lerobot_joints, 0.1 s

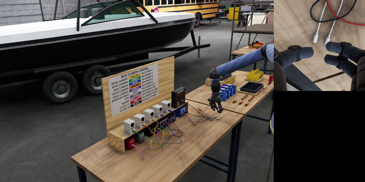R joints 82 95 -110 97 -69 -11 151, 390 -861 83, -11 -14 -98, 51 -86 7, 22, tips 0 -23 159, 15 22 160, -15 22 160. Torso joints 909. Base. Camera 553 1134 1012, 26 -90 -35, -97 -26 -5
{"j1.pos": 81.9, "j2.pos": 95.1, "j3.pos": -110.0, "j4.pos": 96.8, "j5.pos": -68.7, "j6.pos": -11.0, "j7.pos": 151.2, "grip.pos": 15, "thumb_x.pos": 0.0, "thumb_y.pos": -23.2, "thumb_z.pos": 158.8, "index_x.pos": 15.2, "index_y.pos": 22.0, "index_z.pos": 160.3, "middle_x.pos": -15.2, "middle_y.pos": 21.6, "middle_z.pos": 160.4, "t1.pos": 908.6, "forward.pos": 0.0, "left.pos": 0.0, "turn_left.pos": 0.0}

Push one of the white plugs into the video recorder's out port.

{"j1.pos": 82.8, "j2.pos": 95.2, "j3.pos": -113.0, "j4.pos": 95.8, "j5.pos": -67.6, "j6.pos": -10.0, "j7.pos": 157.4, "grip.pos": 15, "thumb_x.pos": 0.0, "thumb_y.pos": -23.4, "thumb_z.pos": 158.7, "index_x.pos": 15.2, "index_y.pos": 22.6, "index_z.pos": 160.3, "middle_x.pos": -15.2, "middle_y.pos": 21.8, "middle_z.pos": 160.5, "t1.pos": 908.8, "forward.pos": 0.0, "left.pos": 0.0, "turn_left.pos": 0.0}
